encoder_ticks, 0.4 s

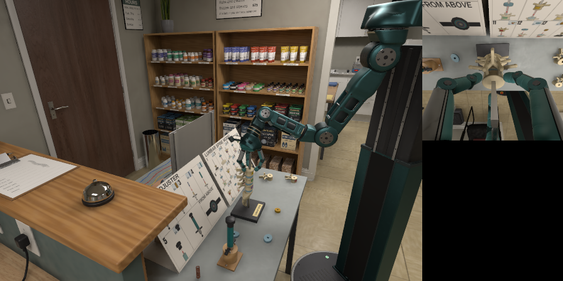R joints 32 19 95 27 -85 139, 488 -192 243, 0 0 -100, -97 -24 0, 45, tips 0 -31 152, 27 16 152, -26 15 153. Torso joints 833. Base. Camera 966 709 780, -29 -88 -37, -95 32 -3
2407,2267,3132,2358,1086,3633,45,0,-31,152,27,16,152,-26,15,153,833,0,0,2048

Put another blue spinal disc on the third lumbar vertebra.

2407,2314,3222,2358,963,3696,45,0,-30,152,27,15,152,-27,15,153,833,0,0,2048
